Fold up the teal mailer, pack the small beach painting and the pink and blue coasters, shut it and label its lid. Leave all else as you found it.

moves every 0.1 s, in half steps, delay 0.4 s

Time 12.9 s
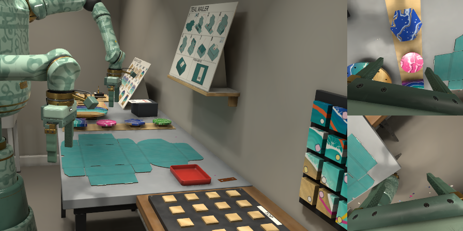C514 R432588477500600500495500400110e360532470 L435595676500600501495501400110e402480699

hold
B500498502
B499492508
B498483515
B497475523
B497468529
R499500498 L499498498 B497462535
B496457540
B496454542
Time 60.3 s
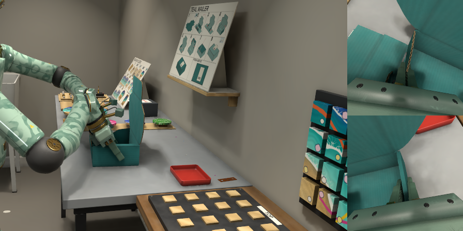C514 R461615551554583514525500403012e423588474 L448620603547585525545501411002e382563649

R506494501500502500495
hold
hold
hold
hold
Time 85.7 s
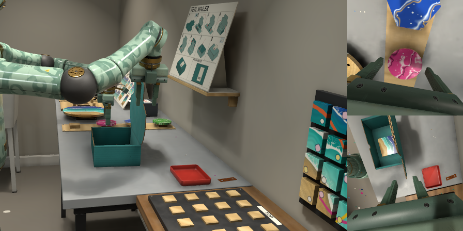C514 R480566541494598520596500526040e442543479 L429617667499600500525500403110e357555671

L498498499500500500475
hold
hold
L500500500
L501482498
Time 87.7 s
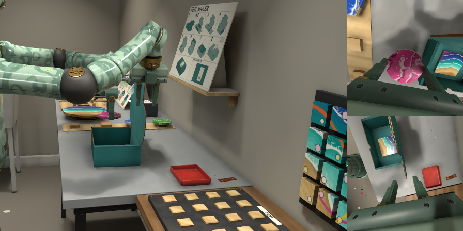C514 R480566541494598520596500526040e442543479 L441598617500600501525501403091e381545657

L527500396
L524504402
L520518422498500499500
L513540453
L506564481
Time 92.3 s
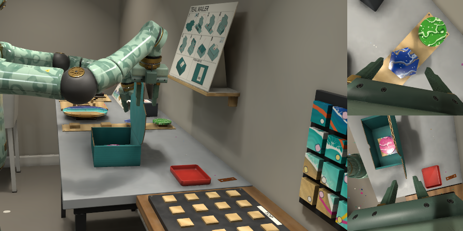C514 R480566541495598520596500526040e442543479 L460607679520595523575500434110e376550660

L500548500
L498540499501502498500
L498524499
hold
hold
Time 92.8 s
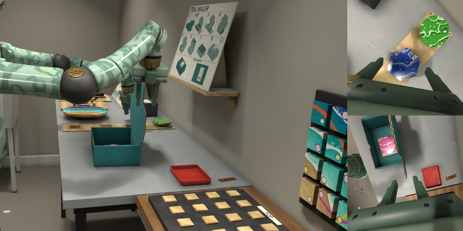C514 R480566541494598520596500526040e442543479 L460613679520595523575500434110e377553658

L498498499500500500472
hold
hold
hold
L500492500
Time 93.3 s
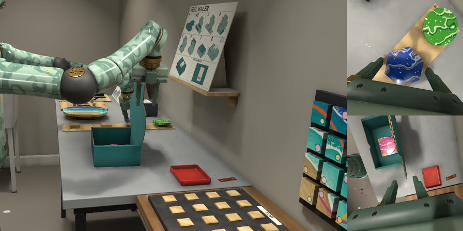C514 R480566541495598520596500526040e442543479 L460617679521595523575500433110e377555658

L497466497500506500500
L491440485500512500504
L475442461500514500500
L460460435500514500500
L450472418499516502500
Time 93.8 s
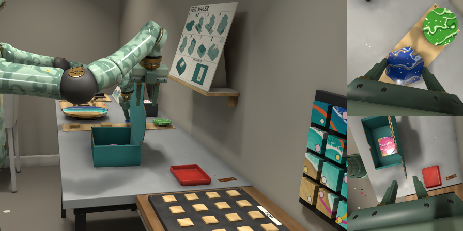C514 R480566541494598520596500526040e442543479 L460616679521595523574500433089e376554659

L445476409499516502500
L443478404499514502500
L443480404499514502500
L445480405498516504500
L449482405498516504500
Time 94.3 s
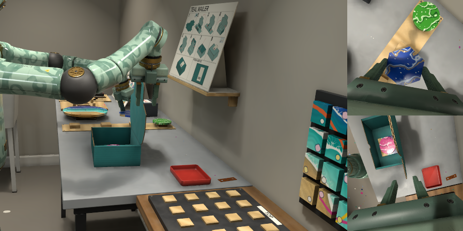C514 R480566541494598520596500526040e442543479 L453604667524595521565500424089e368550666

L470486402499516502500
L494492397499516502500
L514496395499514502500
L525498395500514500500
L526498394500516500500
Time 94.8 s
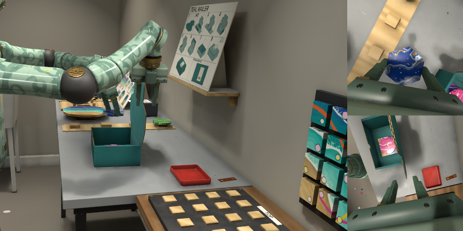C514 R480566541494598520596500526040e442543479 L439599641526595517554500416089e362547670

L526498394500516500500
L527496394498516499500
L527498394498516499500
L527498394499514497500
L526500398501514498500
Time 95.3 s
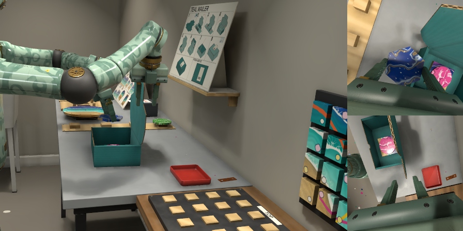C514 R480566541494598520596500526040e442543479 L443598610528595513541501409089e381546656

L520510417500512500500
L513526443498510499500
L508554471
L502578490
L499572497
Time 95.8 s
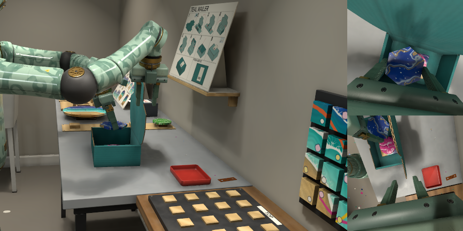C514 R480566541495598520596500526040e442543479 L450598585529595510529501404089e393546640

L500552500
L499526502
hold
hold
hold
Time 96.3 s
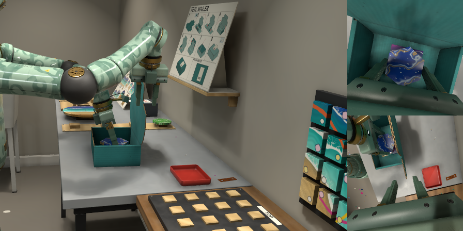C514 R480566541494598520596500526040e442543479 L452613576530595508525500403089e395557633

L497502501500500500521
hold
hold
hold
L497472501500514500500
L496426500501538503500
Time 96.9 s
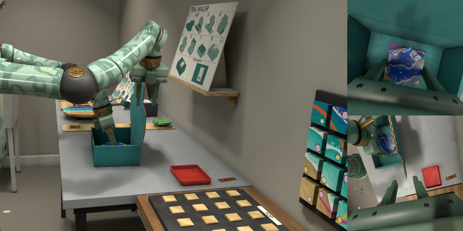C514 R480566541494598520596500526040e442543479 L452615576530595508525500403096e395557633

L491400511503554503500
L484400528503558503500
L475408548502560505460
L470416565502560505460
L468420575505560504460
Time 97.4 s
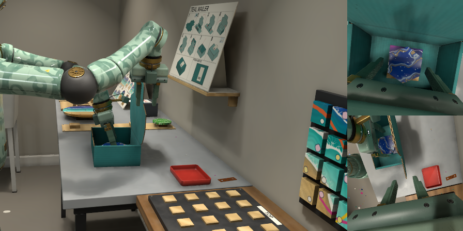C514 R480566541494598520596500526040e442543479 L451606577530595503506501400110e394551637

L467420577505560504470
L472424577502560505500
L480432574502558505500e466482533
L506444572504558506500e489488511
L544464571504558506500
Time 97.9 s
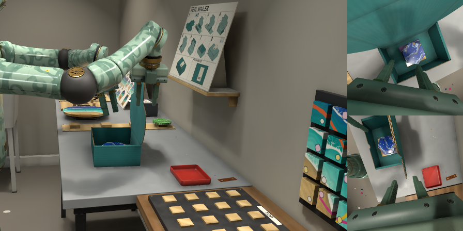C514 R480566541494598520596500526040e442543479 L445584590526596491458503409050e386543651

L572482570505560504500
L581494565503560503500
R497512503 L565514547503546503500
R492536508500502500500 L538540518502522501500
R490552513 L518554499
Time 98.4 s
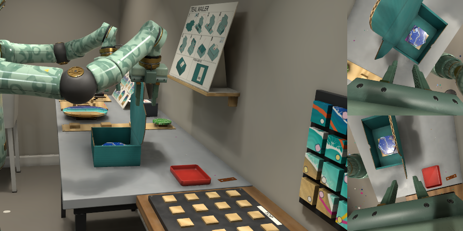C514 R480565541495598520596500526040e442543479 L446568610514597482416501445040e381539657

R491556516500502500500 L508550492
R493542510 L501534492
R497520503 L500516496501500498500
hold
L498498499
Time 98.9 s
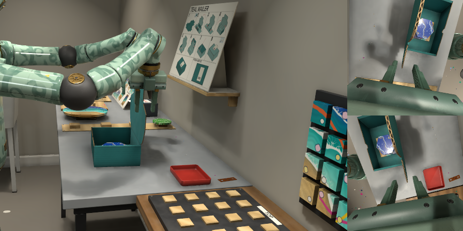C514 R479574544495598520597500526040e441550480 L460576619504598479403499475040e390544646

hold
R498498499500500500460 L498498499500500500460
R500498500 L499496497
hold
hold
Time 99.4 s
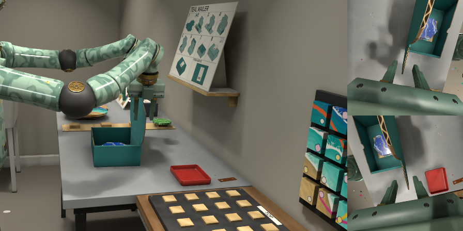C514 R478578544495598520597500525040e441552480 L460579618505598480403500475040e389545646

R490498498500518500500 L492498494501484498500
R477498497501548498500 L479498489501454498500
R470498498502560496500e495506465 L471500486500440496500
R471498501502552496500 L476500485500448496500
R477500503503542499500 L481500488498458499500
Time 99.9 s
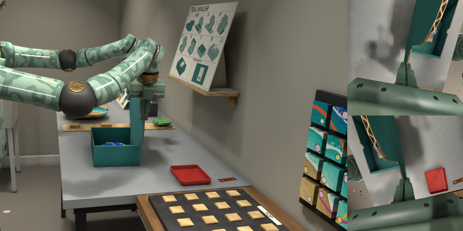C514 R479578544495598520597500524002e441552479 L460579618505598480403500474002e389545647

R481500505502540501500 L486500487498460499500
R477498508503548499500 L483500484499452497500
R471498512503560499500 L480500476497440497500
R468500515505570498500 L478502471498430495500e492492508
R468502519506574496500 L479504467497428492500
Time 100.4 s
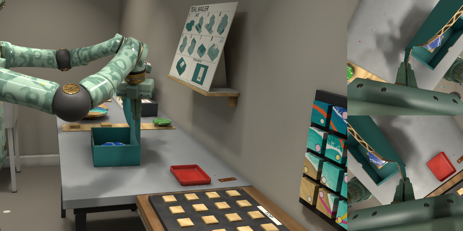C514 R472578544508597521597497478002e440552471 L455579615517597485425503434002e382545655

R469504522509572495500e505480515 L484506467495428491500
R472502525509572493500e507478525 L488504467493428491500
R474504526512568492500 L491506466494430489500
R476506525514562488500 L490508467494436484500
R471516518516546478500 L483518473498454473500
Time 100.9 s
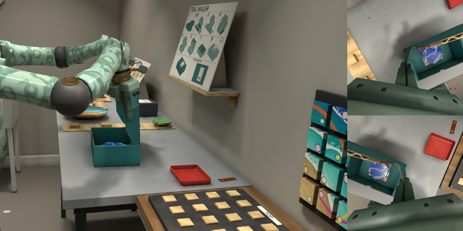C514 R465579547524596515567496425002e440547471 L450580609528596497477504403002e380541657

R461528505516524461500 L469532480505478458500
R456540496516504452500 L461544485510494452500
R460546492512496451500e493556491 L459552489511502453500
R470544494508494460500 L469548491510506461500
R479532498505494474500 L479536493508506475500
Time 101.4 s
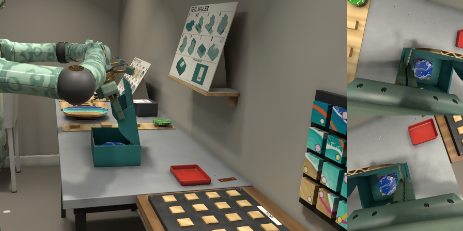C514 R458582552545589509517501401002e441543475 L446583602544589514532499405002e382540656

R487518499501496487500 L487522495505504489500
R493510501
R497504503499498502500 L497508497
hold
hold
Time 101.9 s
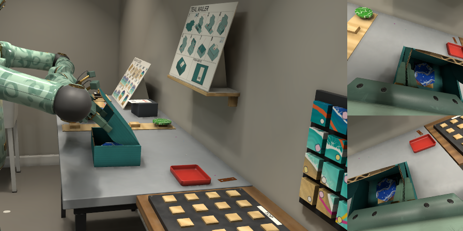C514 R451592550574564518520504402002e440555474 L438592600574564520530496405002e377552658

R497502501498498504516
hold
R499500502
hold
R486506496498498504500
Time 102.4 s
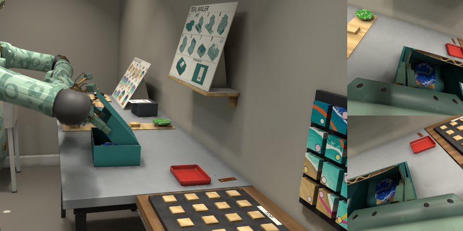C514 R450592550575563518520504402003e439555474 L438593600575563521529496405002e377552658

R460518487495496511500
R453524473502496525500
R471516461520498539500
R492506451536500548500
R506498446545498554500
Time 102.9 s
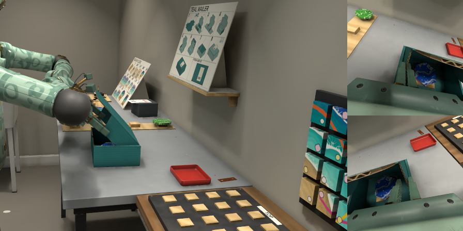C514 R448594549573566518521504402018e439555474 L438593600575563520529496404002e377552658

R510484452548498555540
R508466466550498556540
R505452478550498556535
R504444484550500556500
R505440489550500556500
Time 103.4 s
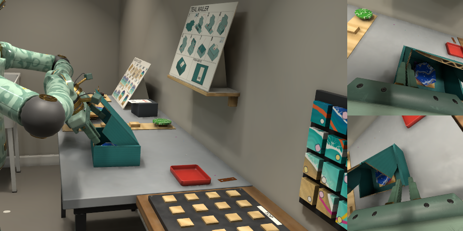C514 R443596537537582543513541410029e426554441 L438593600575563520529496404002e377552658

R505440489550500556500
R504442495552500557500
R505446504552500557500
R506454518549500553500
R504464532547500553500
